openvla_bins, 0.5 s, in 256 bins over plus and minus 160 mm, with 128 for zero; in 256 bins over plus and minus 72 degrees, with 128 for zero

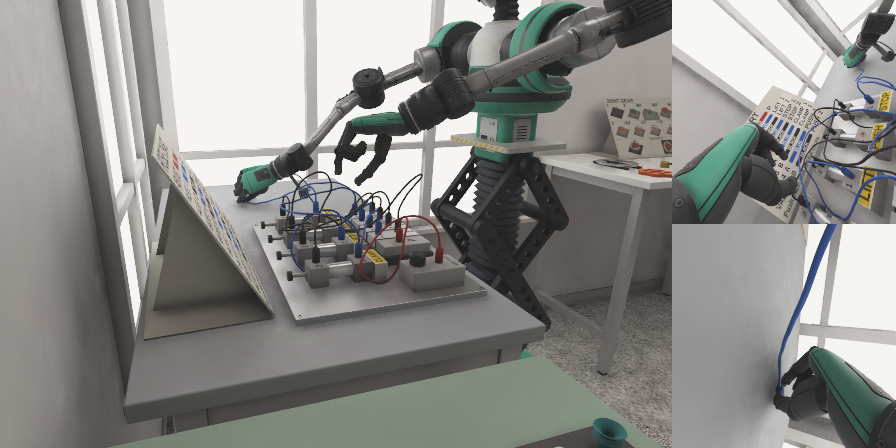R -272 -74 1353, -50 42 75, -77 17 -61, 2, tips 14 36 125, 15 62 128, 6 43 74, -10 41 66, -21 39 60. L 25 -92 825, -42 88 24, 85 47 -22, 14, tips 15 -26 124, 15 -68 125, 7 -43 74, -10 -40 66, -22 -39 60. Base. Camera 365, 0 -95 -31

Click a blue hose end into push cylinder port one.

130 123 125 128 128 128 0 129 138 124 130 116 122 128 128 126 128 128 126 129 128 125 128 128 128 128 128 128 37 128 128 128 128 128 128 128 128 128 128 128 128 128 128 128 128 128 128
